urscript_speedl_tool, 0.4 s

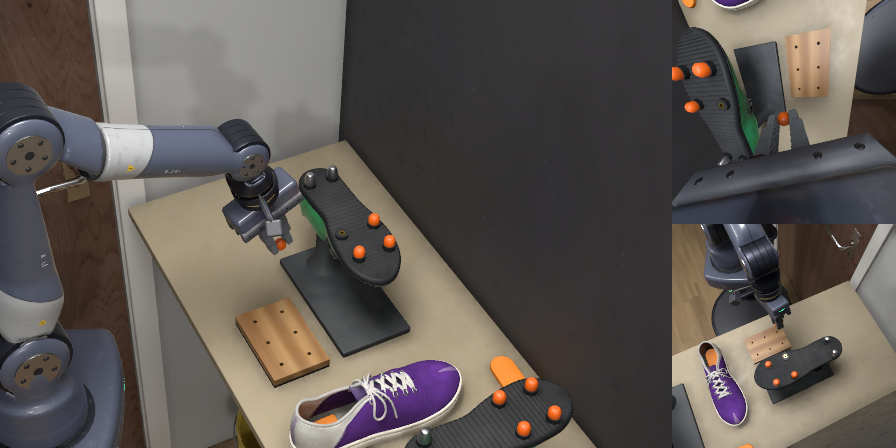R -36 1239 1227, 25 96 16, -76 29 -58, 17. Camera 1442, 3 70 72, 100 -4 0

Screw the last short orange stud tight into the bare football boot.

speedl(in_tool([0.072, -0.176, -0.052, -0.51, -0.27, -1.74]), a=5)
rq_move(255)
